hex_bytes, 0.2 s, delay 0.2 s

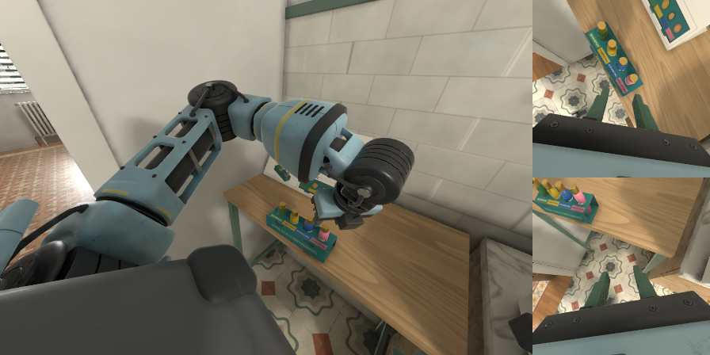R 216 350 72, 9 81 58, 98 1 -17, 42. L 146 308 306, -4 90 44, 100 0 9, 42. Base. Head 55 32. Camera 481, 0 53 85, 100 0 0

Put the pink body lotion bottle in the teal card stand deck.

done
